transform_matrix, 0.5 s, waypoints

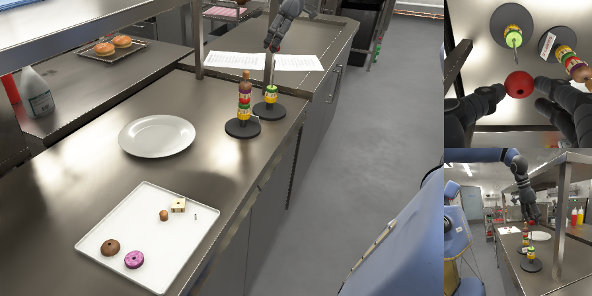R 793 -396 1152, 28 23 -93, -41 90 10, 36, tips 0 -27 179, 15 30 181, -15 34 178. Base. Camera 55 542 1552, 59 -55 -59, -68 -74 1
matrix: -0.866 -0.413 0.281 0.793 -0.356 0.905 0.234 -0.396 -0.351 0.103 -0.931 1.152; gripper: 0.036; thumb: 0.000 -0.027 0.179; index: 0.015 0.030 0.181; middle: -0.015 0.034 0.178
base: 0.000 0.000 0.000

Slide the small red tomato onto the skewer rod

matrix: -0.862 -0.415 0.291 0.790 -0.351 0.903 0.247 -0.399 -0.365 0.111 -0.924 1.110; gripper: 0.022; thumb: 0.000 -0.025 0.179; index: 0.015 0.025 0.180; middle: -0.015 0.034 0.179
